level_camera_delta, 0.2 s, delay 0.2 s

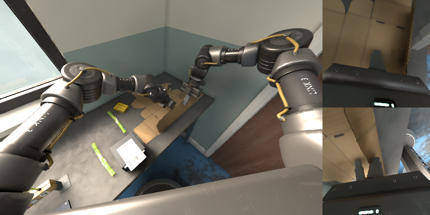R 150 492 461, -24 94 -24, 70 0 -72, 0. L 70 535 489, 42 81 41, 70 0 -72, 0. Base. Head -9 49. Camera 554, 0 76 65, 100 0 0

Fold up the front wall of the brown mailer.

R488525515500500500501 L501511500498500501500 B500500500
